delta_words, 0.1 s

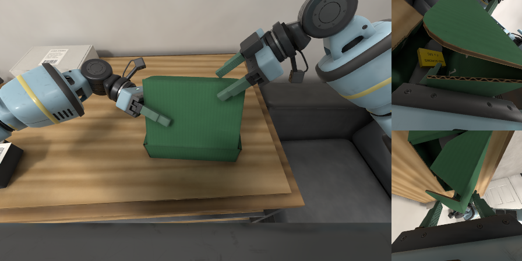R 64 264 322, -71 70 1, -2 0 -100, 72. L -71 350 289, 87 33 -37, -12 -59 -80, 70. Base. Head 0 55. Camera 1285, 0 82 57, 100 0 0

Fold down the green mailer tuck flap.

R down 15 near 9 tipnear 1 close 6 L down 1 near 1 tipaway 0 close 10 B500500500 E499500
